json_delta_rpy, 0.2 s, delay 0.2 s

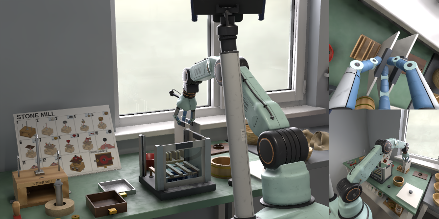R 720 -120 176, 42 -6 -91, -12 -99 1, 12, tips 0 -15 147, 11 8 146, -11 8 146. Base. Camera -1037 1006 665, 85 -49 -20, -51 -86 -2

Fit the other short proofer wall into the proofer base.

{"arm": {"position": {"x": -0.6, "y": -0.5, "z": 16.1}, "grip": 0.00}}
